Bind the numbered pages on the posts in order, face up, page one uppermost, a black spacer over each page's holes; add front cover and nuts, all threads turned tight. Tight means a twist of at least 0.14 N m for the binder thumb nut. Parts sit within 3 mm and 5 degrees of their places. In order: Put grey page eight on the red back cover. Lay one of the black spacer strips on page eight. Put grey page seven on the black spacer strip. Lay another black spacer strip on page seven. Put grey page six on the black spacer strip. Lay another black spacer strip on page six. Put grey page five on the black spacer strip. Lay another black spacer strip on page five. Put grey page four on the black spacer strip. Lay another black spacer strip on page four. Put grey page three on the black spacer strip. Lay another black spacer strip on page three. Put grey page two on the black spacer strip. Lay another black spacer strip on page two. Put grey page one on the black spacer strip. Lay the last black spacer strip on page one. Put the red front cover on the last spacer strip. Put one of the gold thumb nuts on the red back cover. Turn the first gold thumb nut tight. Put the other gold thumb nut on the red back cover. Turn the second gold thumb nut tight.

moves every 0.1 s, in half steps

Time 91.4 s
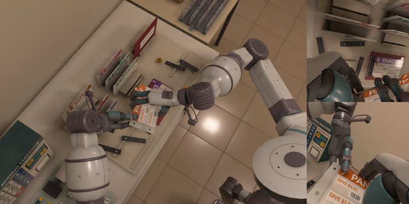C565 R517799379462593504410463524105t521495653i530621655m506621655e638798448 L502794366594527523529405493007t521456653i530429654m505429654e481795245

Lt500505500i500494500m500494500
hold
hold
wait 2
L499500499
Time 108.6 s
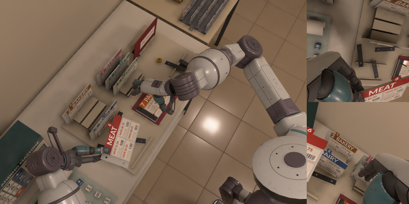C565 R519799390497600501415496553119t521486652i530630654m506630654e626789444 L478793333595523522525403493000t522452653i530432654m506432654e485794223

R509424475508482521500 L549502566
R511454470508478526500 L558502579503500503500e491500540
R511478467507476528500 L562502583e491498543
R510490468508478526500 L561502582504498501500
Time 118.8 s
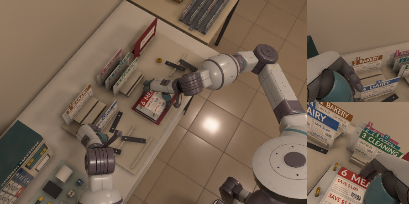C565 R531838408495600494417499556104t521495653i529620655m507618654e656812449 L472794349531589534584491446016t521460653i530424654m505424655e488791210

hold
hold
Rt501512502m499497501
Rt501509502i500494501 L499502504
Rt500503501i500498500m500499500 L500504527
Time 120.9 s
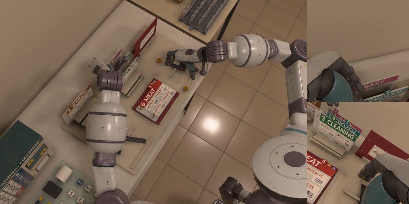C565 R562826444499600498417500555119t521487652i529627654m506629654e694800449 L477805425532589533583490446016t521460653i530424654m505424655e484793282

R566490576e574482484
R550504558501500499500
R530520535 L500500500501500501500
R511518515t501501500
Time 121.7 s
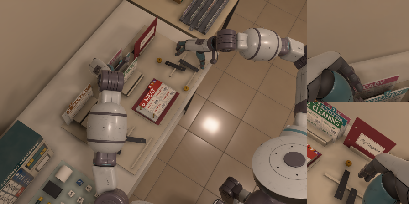C565 R573827457500600499416500555119t522488652i529627654m506629654e707798446 L477806426531589534584491446016t521460653i530424654m505424655e484794282

Rt500509501i500495500m500495500 L500516500
R500504500i500493500m500492500 L503532500
R501518499t500505500i500496499m500495500 L501542499e500516492
R504532498m500495500 L500542500e500514492
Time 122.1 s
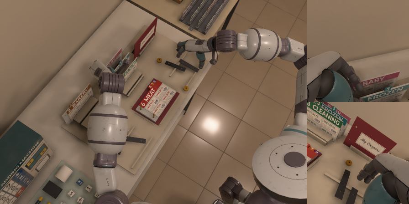C565 R573829457500600499416500555102t522497653i529618656m506622654e708798446 L478812426531589534584491446016t521460653i530424654m505424655e484797281

R506538500i500501499m500496500 L500540500
R501540501t500502500m500499500 L501538499
R500536500t499500500i500499500m500499500 L500520500
R500528500i500499500 L497508500
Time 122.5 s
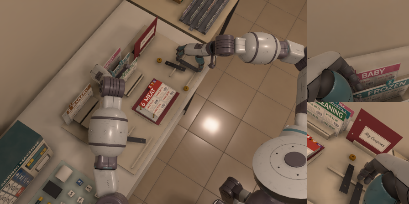C565 R574837457500600499416500555099t522499653i530618655m506619654e709800445 L478818425531589534584492446015t521460653i530424654m506425654e484800280

R500518500 Lm500498500
R499508501
Rm500499500 Lm500497500
Lm500496501
Rt500503500 Lt500498500i500501500m500499501
R499502501t500507500 Lt500495500i500504500m500503501
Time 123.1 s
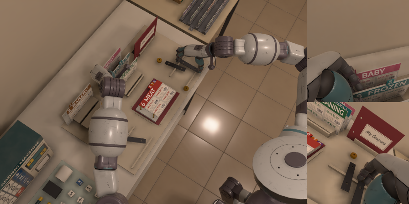C565 R574838457500600499416500555100t521498653i530618655m506618654e710801445 L478818425530589534584492446015t521460653i530424654m506426654e484800280

Rt500510500 Lt500495500i500504500
Rt500512500 Lt500495500i500505500m500504500
Rt500503501i500498500m500499500 Lt500495500i500505500m500505500
R500502500t500503501i500496501m500498500 Lt500495500i500505500
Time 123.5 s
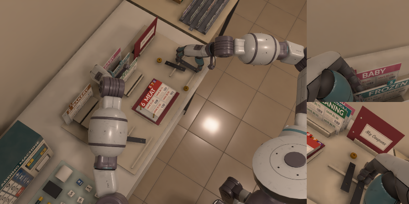C565 R574838457500600499416500555092t521506653i530618655m506618654e709801445 L477819425531589534584492446004t521454653i530430655m506430655e484800280

Lt500501500i500505500m500499500
Rt501505500i500495500m500496500 Lt500497498i500501499m500501499
L501500501t501492497i500503498m500503498
L501484501t501487496i500505497m500505498
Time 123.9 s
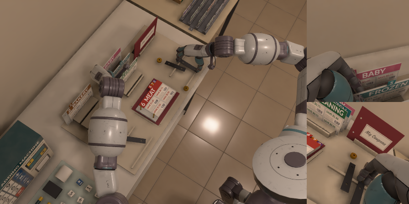C565 R574838457500600499416500555088t521506653i530615655m506615654e710801445 L478819425531589534584491446002t521454653i530432654m506431654e484800280

Rt500505500i500497500 L500460500t501487497i499506498
R500502500t500507500i500496500m500498500 L499430501
R500496500m500497500 L499408501e499446513
R499480499t501508500i500496501 L499394501t501490496i500508497
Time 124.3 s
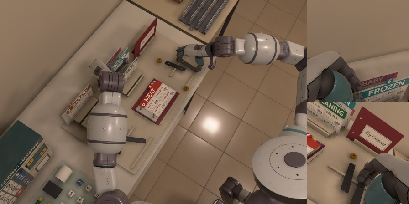C565 R574838457500600500416500555085t521508653i530612655m506615654e710801445 L477808426531589534584491446000t522451653i529431655m506432654e484793282

R495464493t501507500 L500392497499500499500
R474458469t500508500i500497500e468490512 L500398479497498492500
R453464441501500499500i500496500m500496500 L498414455495496485500
R435474420 L492450428489494476500
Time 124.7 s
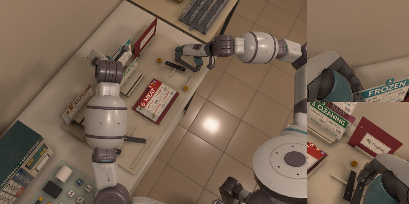C565 R569830451500600500416500555084t521509653i530612655m506615654e703800447 L478784421536588533584486447000t522452653i530432654m506432654e485782283

R431484413 L490488410486492468500e489494452
R428488413 L491508406486492465500e488508438
R429488414 L494514403486492465500e488512438
R431486413 L495516401484492467500e490516440
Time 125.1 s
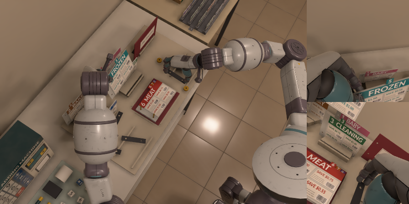C565 R553827433500600500416500555084t521509653i530611655m506615654e682802451 L477783401553580527581461455000t522452653i530432654m506432654e482783271

R432488411 L495520401483494465500e493522439
R429488412 L494518403484494464500e494518441
R429490412 L494520403484492464500e496518439
R431488413 L495522401483492465500e498522436
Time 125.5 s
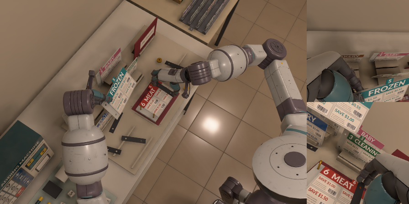C565 R538825414500600500416500555084t521509653i530611655m506615654e658803451 L477786380571567522570438465000t522452653i530432654m506432654e481787258

R432486414 L496518400486494465500e500520435
R432488414 L495518401486494465500
R436490418501498501500 L495520401484492464500
R449502437e424496477 L495522401483492465500
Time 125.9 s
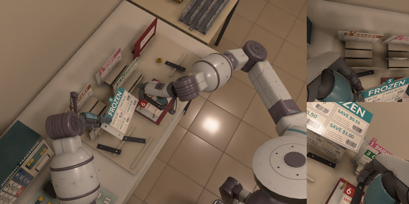C565 R526822398500600500416500555084t521509653i530611655m506615654e635802446 L476789361583553521556421475000t522452653i530432654m506432654e481792243

R468512461 L496522400483494465500e510506423
R486510482 L499520402486494465500e510492423
L500516408486494468500e513500429
L499516424487494472500
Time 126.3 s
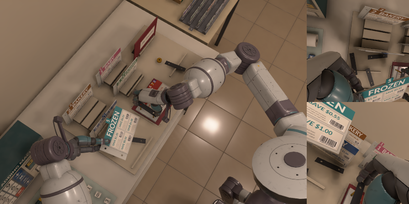C565 R519824390500600500416500554084t521509653i530611655m506615654e629802444 L476792338593531521534407489000t522452653i530432654m506432654e483792227

L499514445491496481500
L497510470494500489500
hold
L501502501
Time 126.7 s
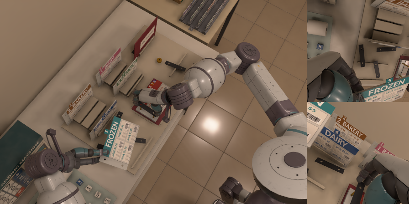C565 R519824390500600500416500554084t521509653i530611655m506615654e629802444 L476793330595523522525403493000t522452653i530432654m506432654e485794222

L501500501500500500500
Lt500490497i500508497
R503500497499496499500
R503502497499490499500
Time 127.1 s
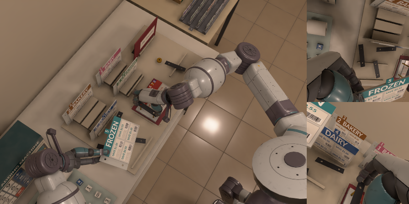C565 R520824390500600500416500554084t521509653i530611655m506615654e629802445 L476793330595523522525403493000t522452653i530432654m506432654e485794222

R501504499
R501506501
R500508500
R500512500
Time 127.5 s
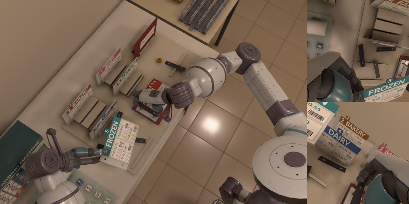C565 R520825390500600500414500550084t521509653i530611655m506615654e630803445 L476793330595523522525403493000t522452653i530432654m506432654e485794222

R500514500
R500514500
R499514501
R500516503
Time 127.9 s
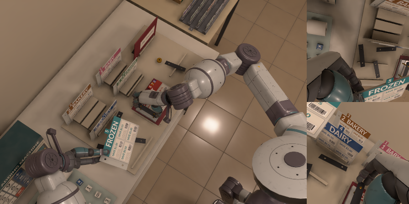C565 R520828390500600500414500550084t521509653i530611655m506615654e631805445 L476793330595523522525403493000t522452653i530432654m506432654e485794222

R501510499
R501506493
R501510496
R499512501
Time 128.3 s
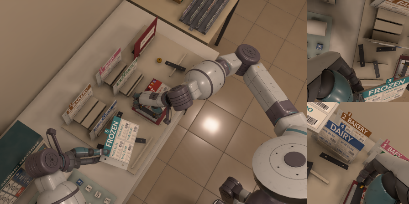C565 R520829390500600500414500551083t521509653i529611655m506615654e631806445 L476793331595523522525403493000t522452653i530432654m506432654e485794222

R499510501
hold
hold
hold
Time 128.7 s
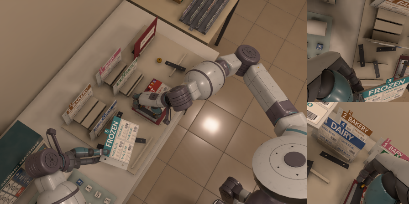C565 R520831390500600500414500550083t521509653i530611655m506615654e631807445 L476793330595523522525403493000t522452653i530432654m506432654e485794222

R500518500
R500534500
R500528500e507508501
R500510500
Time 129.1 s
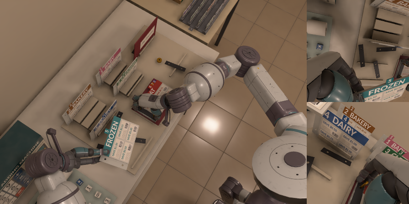C565 R520836390500600500414500550083t521509653i530611655m506615654e632809444 L476793331595523522525403494000t522452653i530432654m506432654e485794222

hold
hold
hold
R500500500t501500501i500502501m500501500
R500498500t501488501i500511500m500509500
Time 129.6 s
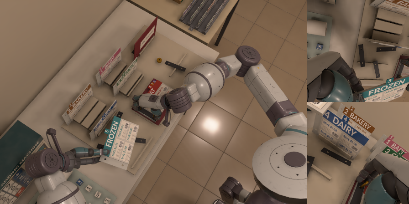C565 R520836390500600500414500550085t521509654i530613656m506616654e632809445 L476793330595523522525403493000t522452653i530432654m506432654e485794222

Rt501483500i500514500m500513500
Rt500480498m500513500
Ri500508498m500507500
hold
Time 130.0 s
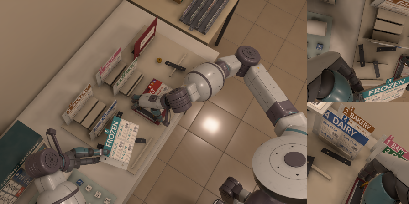C565 R520836390500600500414500550119t521488652i530628654m506630655e632809445 L476793330595523522525403493000t522452653i530432654m506432654e485794222

hold
Rt500499500
hold
hold
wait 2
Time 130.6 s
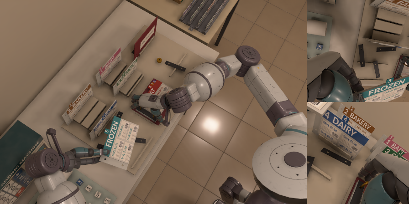C565 R520836390500600500414500550119t521486652i530630653m506630655e632809445 L476793330595523522525403493000t522452653i530432654m506432654e485794222

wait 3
R500498500
hold
R500492500
R500472500
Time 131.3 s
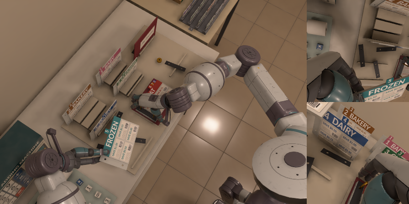C565 R520834390500600500414500550119t521486652i530630653m506630655e632808445 L476793330595523522525403493000t522452653i530432654m506432654e485794222

R500444500
R500418500
R500402500e479444500
R500394500e477436498 Lt499489497
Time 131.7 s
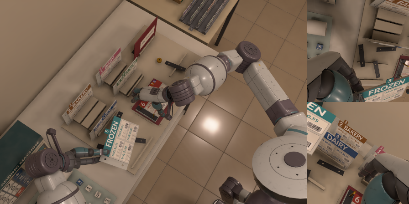C565 R520816390500600500414500550119t521486652i530630653m506630655e629800445 L476793330595523522525403493000t522452653i530432654m506432654e485794222

R499394499500498500500e479440497 L503500503
R501396490502494504500e484444497 L517500520501500501500
R503402481505492513500e490450496 L532502542503500503500
R507422471507488519500 L549502566503500503500
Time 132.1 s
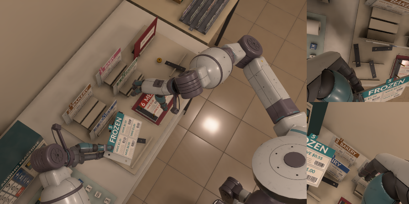C565 R520794387494600502412494546119t521486652i530630653m506630655e626788444 L480794336595524522526404492000t521452653i530432654m506432654e484794224

R508450461508482526500 L556502578503500503500
R505472459509480529500 L561502585504500504500e490498547
R504488460508480526500 L561502585504498504500
R503496473505488518500 L561500582504498504500
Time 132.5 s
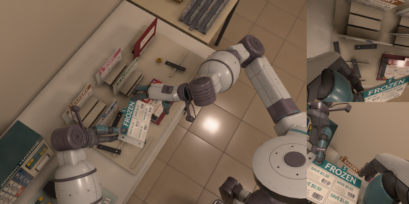C565 R520789379475596506409474533119t521486652i530630653m506630655e628789445 L494794354594526522529405490000t521452653i530432654m506432654e482795234

L559500578504500504500
L546500563
R497504500500498500500 L533502546503498503500
R494518486502492510500 L517502523
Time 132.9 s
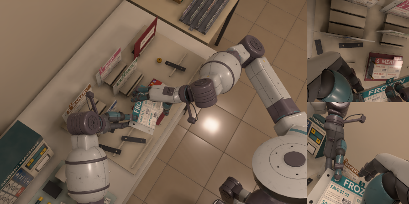C565 R520789378473596506409472532119t521486652i530630653m506630655e629790446 L502794366593528523531406488000t521452653i530432654m506432654e481796244

R490532472505486518500 L506500505
R486544479505490515500 L500500500500500500500
R484546494502496507500e508532500
R490532499
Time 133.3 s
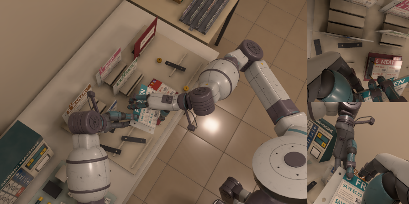C565 R517798375464593507410463525119t521486652i530630653m506630655e631799446 L503794367593528523531406488000t521452653i530432654m506432654e481796244

R497510500
hold
hold
R499502501502500504500
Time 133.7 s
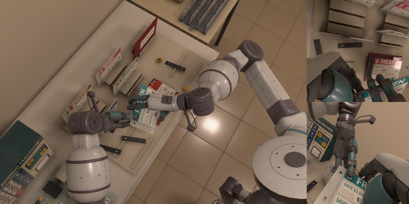C565 R516798375463593507411463525119t521486652i530630653m506630655e631799446 L503794367593528523531406488000t521452653i530432654m506432654e481795244

R499504501503500506500
R501506501503498506500
R501502501502498507500
R500502500502500504500
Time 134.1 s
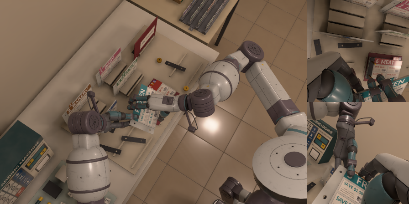C565 R516799375459591509412458523119t521486652i530630653m506630655e633801446 L503794367593528523531406488000t521452653i530432654m506432654e481795244

hold
hold
hold
Rt500503501i500494501m500498500
Rt500507501i500491501m500495500
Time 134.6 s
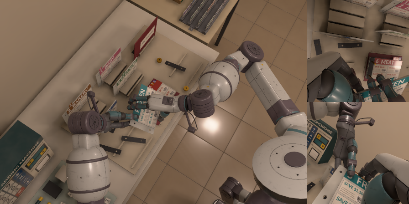C565 R516799375459591509412458523119t521486652i530630653m506630655e633801446 L503794367593528523531406488000t521452653i530432654m506432654e481795244

Rt500510501i500492501m500492500
Rt500508501i500494500m500490500
Rt500500501i500499500m500497500
Rt500504501i500496501m500502500
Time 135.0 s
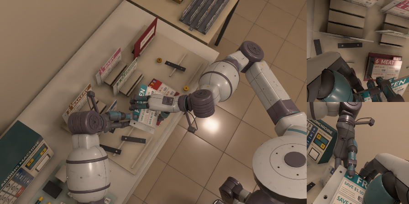C565 R516799375459591509412458523108t521492653i530621654m506621654e633801446 L503794367593528523531406488000t521452653i530432654m506432654e481795244

Rt500511502i500494501m500502500
Rt501515502i500491501m500499500
hold
Ri500490502m500498501
